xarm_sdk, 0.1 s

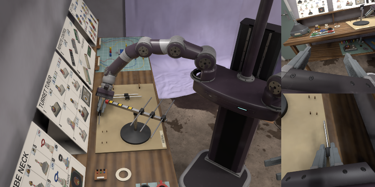R 417 -617 45, 66 18 -73, 61 -69 38, 16. L 314 293 114, 67 -71 -22, -73 -59 -35, 94. Base. Camera 1255 293 1075, -64 -48 -60, -60 80 1
right.set_servo_cartesian([417.4, -616.7, 45.5, 152.5, -34.1, 57.9])
right.set_gripper_position(142)
left.set_servo_cartesian([313.7, 293.2, 113.6, -121.5, -65.5, -107.3])
left.set_gripper_position(850)
base.move(0.0, 0.0, 0.0)

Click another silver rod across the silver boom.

right.set_servo_cartesian([417.6, -616.4, 44.4, 152.5, -34.1, 57.9])
right.set_gripper_position(0)
left.set_servo_cartesian([313.8, 292.8, 113.8, -121.6, -65.5, -107.2])
base.move(0.1, 0.0, 0.0)
